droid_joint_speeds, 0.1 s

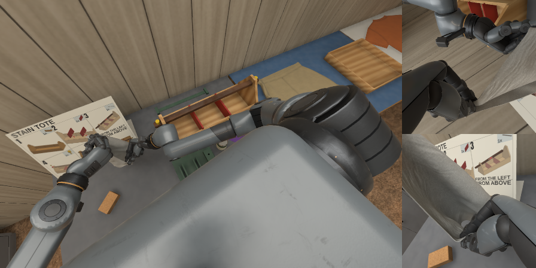R joints 23 35 -73 95 18 -16 103, 437 91 188, -26 82 -51, 95 11 -29, 0, tips 16 39 124, 24 48 124, 6 45 123, -13 42 57. L joints -11 59 -32 122 -79 -1 31, 470 120 370, 98 -5 -21, 8 99 12, 0, tips 15 -42 123, 24 -50 125, 6 -49 123, -14 -43 56. Torso joints 913. Base. Head -36 64. Camera 100 -36 847, 35 -26 -90, -58 -81 0

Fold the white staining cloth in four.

[0.00, 0.00, 0.00, 0.00, 0.00, 0.00, 0.00, 0.99, 0.000, 0.000, 0.000, 0.000, 0.000, 0.000, 0.000, 0.000, 0.000, -0.002, 0.010, -0.008, 0.02, 0.02, -0.02, 0.00, 0.00, -0.02, 0.01, 1.00, 0.000, 0.000, 0.000, 0.000, 0.000, 0.000, 0.000, 0.000, 0.000, 0.000, 0.000, 0.000, 0.000, 0.000, 0.000, 0.00, 0.00, 0.00]
